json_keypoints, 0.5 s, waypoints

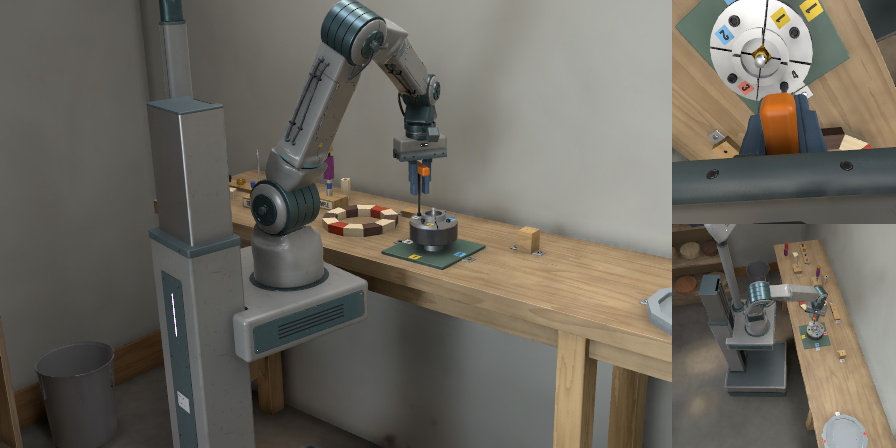R 413 -16 142, -1 1 -100, -94 33 1, 17. Base. Camera -893 -1448 720, 57 76 -32, 79 -61 -4
{"arm": {"points": [414.2, -17.7, 262.2, 430.7, -22.5, 142.0, 395.7, -10.2, 142.4]}, "base": [0.0, 0.0, 0.000]}

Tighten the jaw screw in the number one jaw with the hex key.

{"arm": {"points": [410.5, -23.8, 278.3, 419.0, -18.9, 158.3, 400.2, -25.6, 158.3]}}
